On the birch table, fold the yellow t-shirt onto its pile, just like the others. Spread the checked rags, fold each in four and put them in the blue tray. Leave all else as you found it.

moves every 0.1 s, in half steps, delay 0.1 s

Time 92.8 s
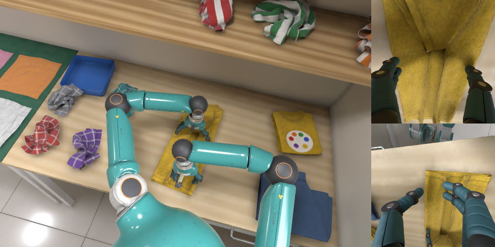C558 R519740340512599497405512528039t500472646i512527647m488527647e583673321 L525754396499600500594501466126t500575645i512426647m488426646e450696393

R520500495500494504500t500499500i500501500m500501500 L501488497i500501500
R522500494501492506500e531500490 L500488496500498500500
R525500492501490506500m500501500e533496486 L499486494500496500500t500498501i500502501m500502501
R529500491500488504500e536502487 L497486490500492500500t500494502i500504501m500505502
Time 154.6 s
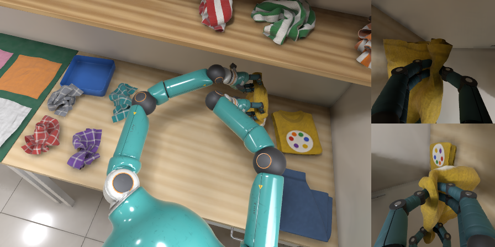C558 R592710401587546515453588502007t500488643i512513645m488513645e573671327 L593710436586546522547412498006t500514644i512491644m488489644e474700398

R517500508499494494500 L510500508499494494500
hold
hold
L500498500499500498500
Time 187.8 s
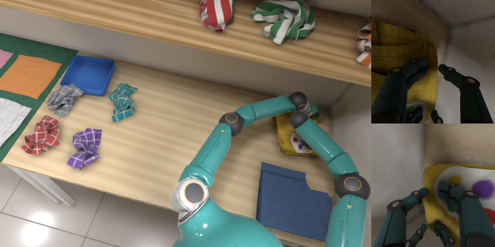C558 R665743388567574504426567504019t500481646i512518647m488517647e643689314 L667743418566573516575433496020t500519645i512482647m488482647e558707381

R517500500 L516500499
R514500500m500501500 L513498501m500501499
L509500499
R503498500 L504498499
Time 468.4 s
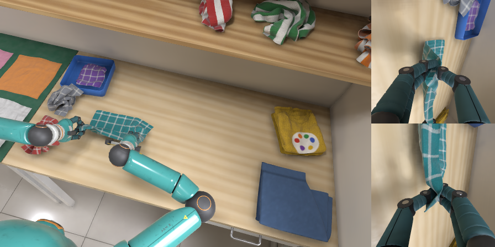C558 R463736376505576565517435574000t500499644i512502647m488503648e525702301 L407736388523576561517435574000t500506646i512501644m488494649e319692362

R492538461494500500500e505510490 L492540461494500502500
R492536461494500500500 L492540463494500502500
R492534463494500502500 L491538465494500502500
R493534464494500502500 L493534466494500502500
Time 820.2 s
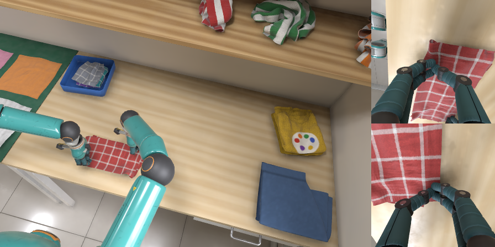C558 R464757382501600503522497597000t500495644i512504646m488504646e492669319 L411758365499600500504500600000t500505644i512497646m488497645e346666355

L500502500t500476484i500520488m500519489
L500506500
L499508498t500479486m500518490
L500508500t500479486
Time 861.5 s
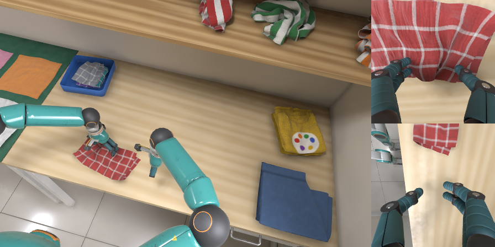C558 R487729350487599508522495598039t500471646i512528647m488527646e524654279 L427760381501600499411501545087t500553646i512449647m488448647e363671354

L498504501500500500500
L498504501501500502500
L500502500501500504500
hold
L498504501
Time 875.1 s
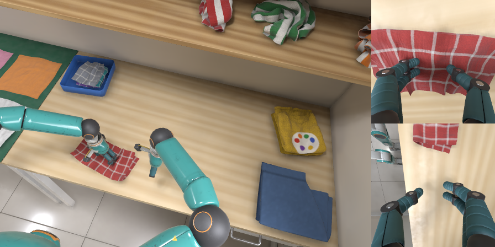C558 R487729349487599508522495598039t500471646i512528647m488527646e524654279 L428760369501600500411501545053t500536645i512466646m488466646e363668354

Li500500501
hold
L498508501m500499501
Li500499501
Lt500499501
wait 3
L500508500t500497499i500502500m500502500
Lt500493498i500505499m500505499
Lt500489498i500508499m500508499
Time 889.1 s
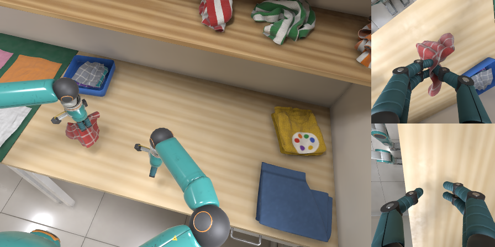C558 R487729350487599508522495598039t500471646i512528647m488527646e524654279 L414711382490599513439483577000t500506642i512493644m488493644e351647347

L464486520508530506500e468486493
L464486518510530505500
L462486519510530505500
L460488519510530505500
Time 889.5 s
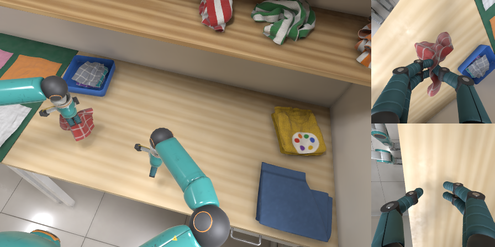C558 R487729350487599508522495598039t500471646i512528647m488527646e524654279 L406707387490597523459475588000t500506642i512493644m488493644e343645346

L459490517512530505500
L459490517514530504500
L461488515513532502500
L461490515513532502500e445496486
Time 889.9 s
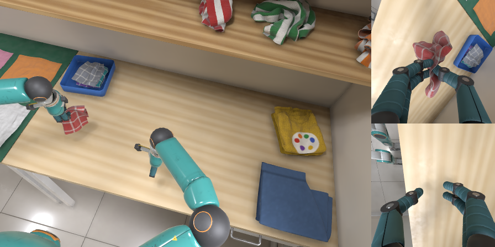C558 R487729350487599508522495598039t500471646i512528647m488527646e524654279 L397705391494594533481466592000t500506642i512493644m488493644e331645344

L463492514513530500500
L464494512511528501500
L463496510511526501500
L465496509511526501500
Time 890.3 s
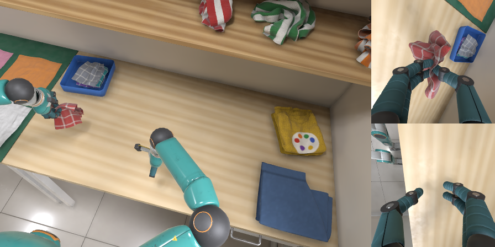C558 R487729350487599508522495598039t500471646i512528647m488527646e524654279 L389704394502591542501458591000t500506642i512493644m488493644e319645341

L469496508511524501500
L473498507508520499500
L477500505508518499500
L480500504506516500500
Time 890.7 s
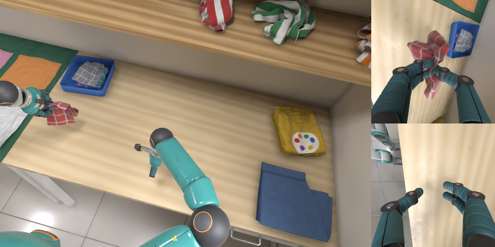C558 R487729350487599508522495598039t500471646i512528647m488527646e524654279 L383703395509588548515452586000t500506642i512493644m488493644e309648338

L489498504
L498498501502502499500
hold
L500500500
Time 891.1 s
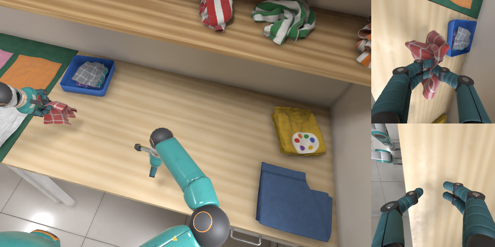C558 R487729350487599508522495598039t500471646i512528647m488527646e524654279 L382703396511587549518450585000t500506642i512493644m488493644e307649337

hold
hold
hold
B505500500
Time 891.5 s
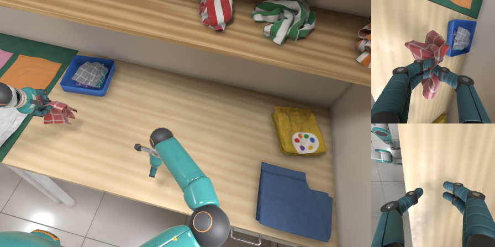C558 R487729350487599508522495598039t500471646i512528647m488527646e524654279 L382703396511587549518450585000t500506642i512493644m488493644e307649337

B517501500
B531502500
B544503501
B553504501
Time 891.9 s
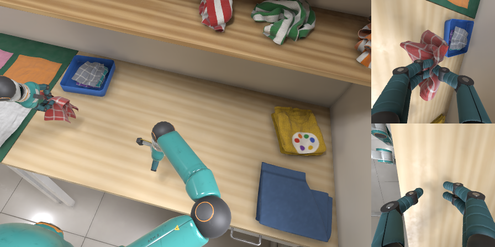C558 R489729361487599508521495598039t500471646i512528647m488527646e526654291 L384703407511586549518450585000t500506642i512493644m488493644e309649349

B559504501
B560504500
B557503501
B551503501
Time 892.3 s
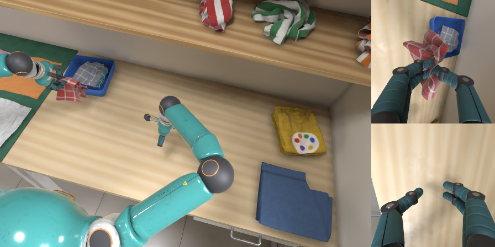C558 R494730387487599508521495598039t500471646i512528647m488527646e531654317 L389703433511587549518450585000t500506642i512493644m488493644e314649374

B541502501
B528502500
B513501500
hold
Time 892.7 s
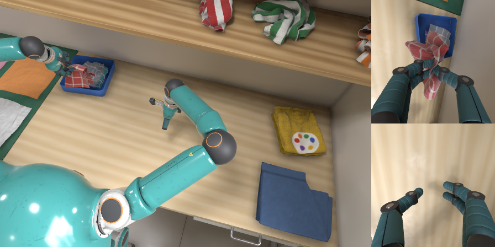C558 R496730401487599507521495598039t500471646i512528647m488527646e533654330 L391704446511587548518450585000t500506642i512493644m488493644e316649387

hold
hold
hold
hold
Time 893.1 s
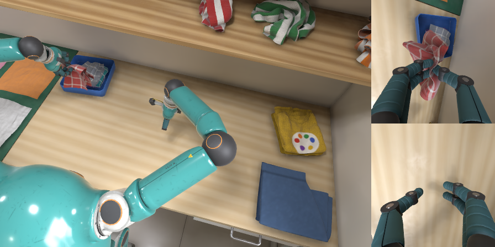C558 R496729399487599508521495598039t500471646i512528647m488527646e533654329 L391703445511587549518450585000t500506642i512493644m488493644e316649386

hold
hold
hold
hold
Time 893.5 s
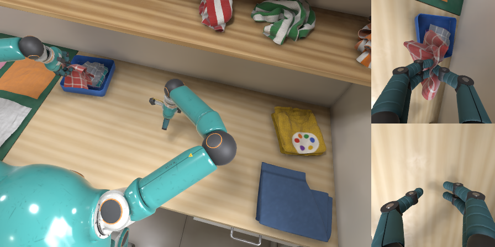C558 R496729399487599508521495598039t500471646i512528647m488527646e533654329 L391703445511587549518450585000t500506642i512493644m488493644e316649386

hold
hold
hold
hold
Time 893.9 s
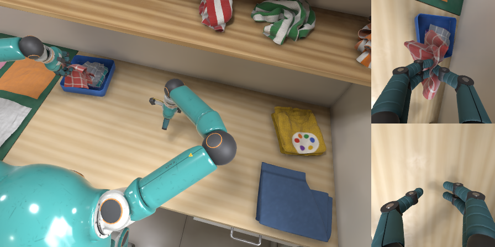C558 R496729399487599508521495598039t500471646i512528647m488527646e533654329 L391703445511587549518450585000t500506642i512493644m488493644e316649386

hold
hold
hold
hold
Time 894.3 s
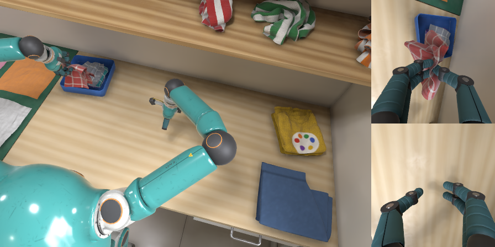C558 R496729399487599508521495598039t500471646i512528647m488527646e533654329 L391703445511587549518450585000t500506642i512493644m488493644e316649386

hold
hold
hold
hold
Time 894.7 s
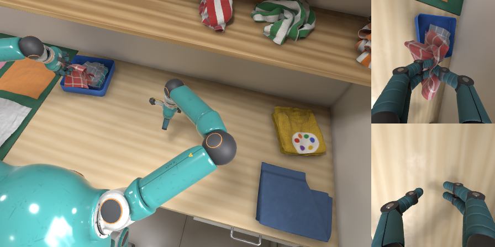C558 R496729399487599508521495598039t500471646i512528647m488527646e533654329 L391703445511587549518450585000t500506642i512493644m488493644e316649386

hold
hold
hold
hold
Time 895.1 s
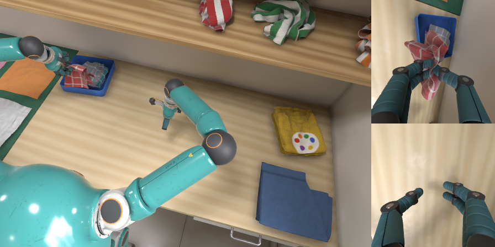C558 R496729399487599508521495598039t500471646i512528647m488527646e533654329 L391703445511587549518450585000t500506642i512493644m488493644e316649386

hold
hold
hold
hold
L498500507504498499500
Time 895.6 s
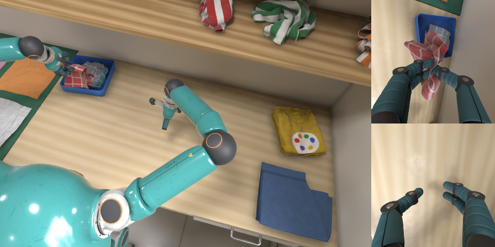C558 R496729399487599508521495598039t500471646i512528647m488527646e533654329 L391703445511587549518450585000t500506642i512493644m488493644e316649386

L495500516506498500500
L493502523508498499500
L493502525510498499500
L493502530512496498500
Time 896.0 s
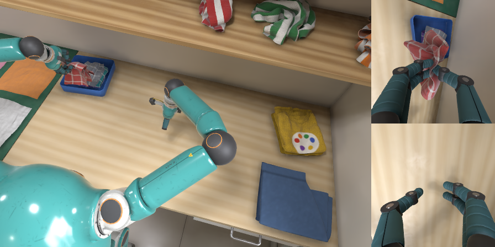C558 R496729399487599508521495598039t500471646i512528647m488527646e533654329 L390703450510584554516445582000t500506642i512493644m488493644e316650387

L491502532512496498500
L492502536512496498500
L495504537512496498500
L498504540512496498500
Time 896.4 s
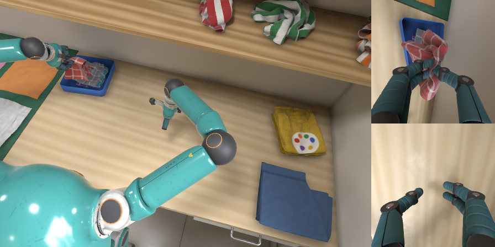C558 R496729399487599508521495598039t500471646i512528647m488527646e533654329 L388704457510578561513438577000t500506642i512493644m488493644e316651388

L501502542514498498500
L503504543514498498500
L504504545512498498500e514504510
L507504548512500498500e518502511
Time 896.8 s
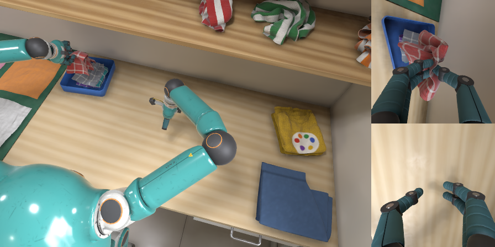C558 R496729399487599508521495598039t500471646i512528647m488527646e533654329 L389704467510572569511431571000t500506642i512493644m488493644e318653390

L507504550514500498500
L507508550512500498500
L507506550510500499500
L509506548508502498500
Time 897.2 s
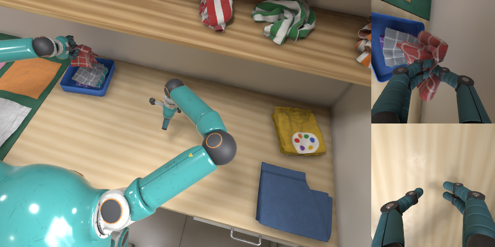C558 R496729399487599508521495598039t500471646i512528647m488527646e533654329 L390705478511566574510425565000t500506642i512493644m488493644e323655394

L509508548
L507510548502500499500
L507512548
L506516544
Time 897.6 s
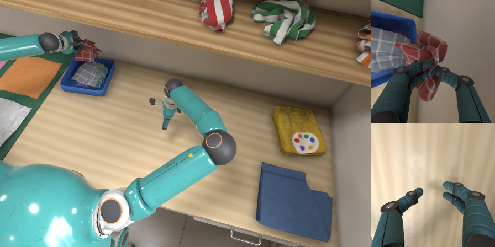C558 R496729399487599508521495598039t500471646i512528647m488527646e533654329 L392708489511565576510424564000t500506642i512493644m488493644e328659397

L506516540500500500500
L503518530498500501500
L505518522498500501500
L503520516498500501500
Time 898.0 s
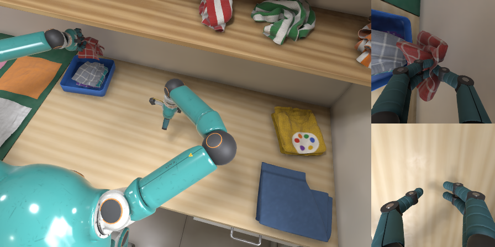C558 R496729399487599508521495598039t500471646i512528647m488527646e533654329 L393711496511566575510424565000t500506642i512493644m488493644e334662400

L502520512496500501500
L501520508496500501500e512506505
L501520504496500499500e512502505
L499518503496500499500
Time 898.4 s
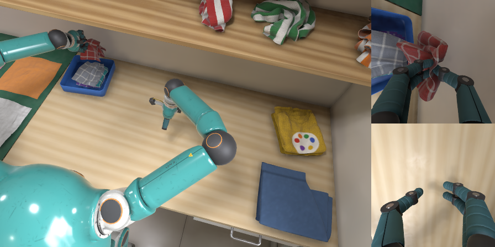C558 R496729400487599508521495598039t500471646i512528647m488527646e533654329 L394716498511568573510426567000t500506642i512493644m488493644e336664402

L499518503496500501500
hold
hold
hold
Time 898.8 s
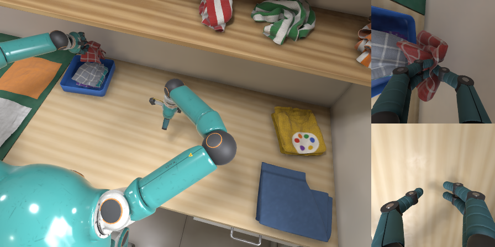C558 R496729400487599508521495598039t500471646i512528647m488527646e533654329 L393718498511569571510428568000t500506642i512493644m488493644e337665402

hold
L500500500
hold
hold
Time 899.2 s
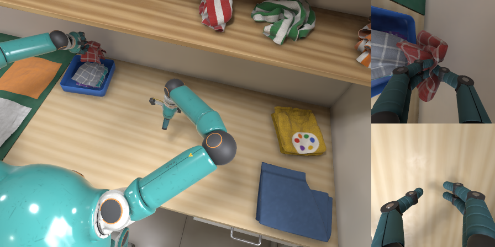C558 R496729399487599508521495598039t500471646i512528647m488527646e533654329 L393718498511569572510428568000t500506642i512493644m488493644e337665402

hold
hold
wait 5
L501504504
L501508508
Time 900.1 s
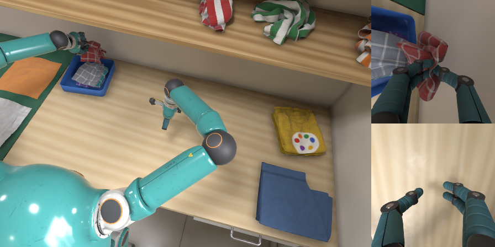C558 R496729399487599508521495598039t500471646i512528647m488527646e533654329 L393718498511569572510428568000t500506642i512493644m488493644e337665402

L501512510502500499500
L501512510
L501514510502500499500
L503516510502500499500
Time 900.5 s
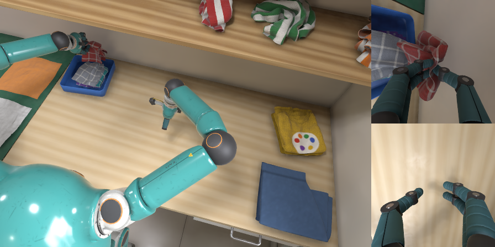C558 R496729399487599508521495598039t500471646i512528647m488527646e533654329 L394721500511568572510427568000t500506642i512493644m488493644e339667403

L503518510502500499500
L501518508502500499500
L500522506
L501526504
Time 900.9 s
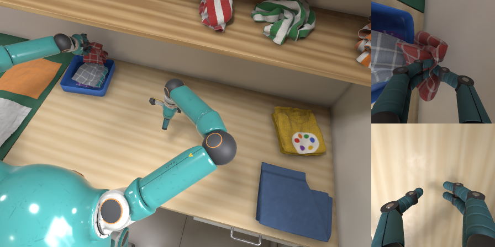C558 R496729399487599508521495598039t500471646i512528647m488527646e533654329 L394725502511567573510426567000t500506642i512493644m488493644e340670404

L501528502
L500526500
L499516496
L498508488498500501500
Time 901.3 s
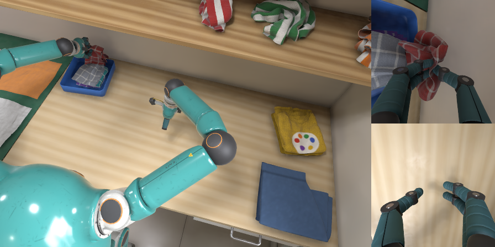C558 R496729400487599508521495598039t500471646i512528647m488527646e533654329 L394730503511567573510426567000t500506642i512493644m488493644e340673405

L495502478496500501500
L496500468494500502500
L495502464492500501500
L495502464492500501500
